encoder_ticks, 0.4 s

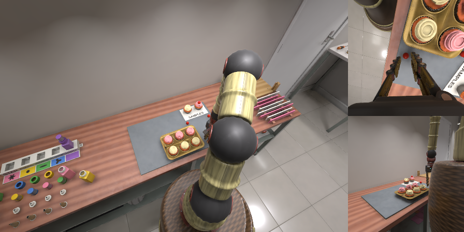R joints 54 28 38 101 0 13 31, 301 -378 70, 0 0 -100, 100 8 0, 32. Torso joints 422. Camera 35 140 1045, 47 -36 -81, -61 -79 0
2668,2368,2482,3193,2047,2197,2401,32,422

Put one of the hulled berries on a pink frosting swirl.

2667,2385,2487,3181,2044,2186,2404,32,422
